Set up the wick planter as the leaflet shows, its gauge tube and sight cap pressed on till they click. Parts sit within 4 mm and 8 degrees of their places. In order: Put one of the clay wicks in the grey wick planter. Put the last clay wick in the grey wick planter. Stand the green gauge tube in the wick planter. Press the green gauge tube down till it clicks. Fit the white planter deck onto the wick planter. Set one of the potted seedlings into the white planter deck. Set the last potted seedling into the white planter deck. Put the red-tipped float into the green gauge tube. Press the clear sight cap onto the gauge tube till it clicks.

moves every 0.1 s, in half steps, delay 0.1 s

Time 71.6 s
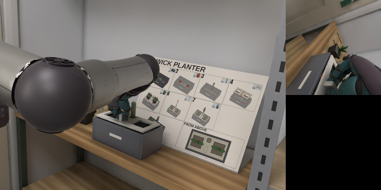C515 R487576464522586545418492557007t515534624i522556625m505556625r487553622l473553609e469528345

R497512501
R498512499
R498514499
R498514499
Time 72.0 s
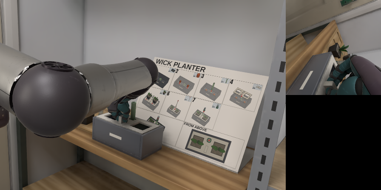C515 R487578464523586546418491557007t515534624i522556625m505556625r487553622l473553609e469529345

R497514501
R497510501
hold
R498498499
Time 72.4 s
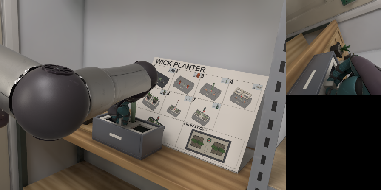C515 R487580464523586546418491557007t515534624i522556625m505556625r487553622l473553609e469530345

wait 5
Rt501510497i499495498m500495498
Rt499500500i500499500m500499500
Rt500498500i500502500m500502500r500502500l500502500
Rt500496500i500504500m500504500r500505500l500505500
Rt500491500i500512500m500512500r500518500l499514500
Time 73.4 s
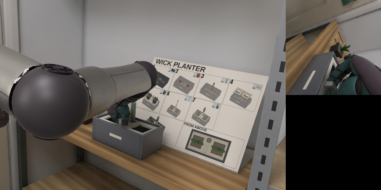C515 R487579464523586546418491557012t515531624i521558625m505559625r487555622l473555609e469530345

Rt500479500i500523500m500520500r500522500l500524500
Rt500476500i500524500m500523500r500524500l498529500
Ri500519500m500517500l500519500
Rm499511500r500513500l502508499
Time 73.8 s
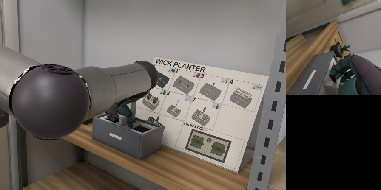C515 R487579464523586546418491557062t515508624i521585626m505583626r487582622l471587610e469530345

Rl502503499
Rl500503499
Rl500502500
Rl500501500
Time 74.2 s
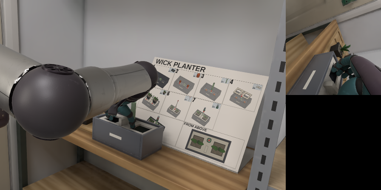C515 R487579464523586546418491557069t515505624i522588626m504588626r487589622l472590609e469530345

Rl500501500
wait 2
R497486501498504499500
R497464503496510500500
R491440509494518504500
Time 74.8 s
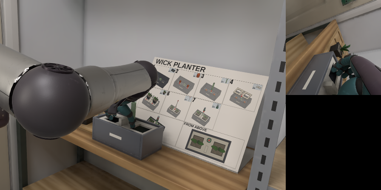C515 R487578464524586545420492559069t515505624i522588626m504588626r487589622l473591609e469528345

R483426518493528506500
R471430529491534509500
R466446535492540512500e509410515
R462466540493542515500e509410524
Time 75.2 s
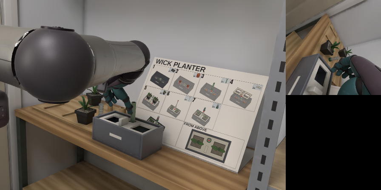C515 R484567468527589536432492573069t515505624i522588626m504588626r487589622l473591609e470513346

R459482547494544517500
R455490550494544517500
R453496553494544517500
R451498554495542515500
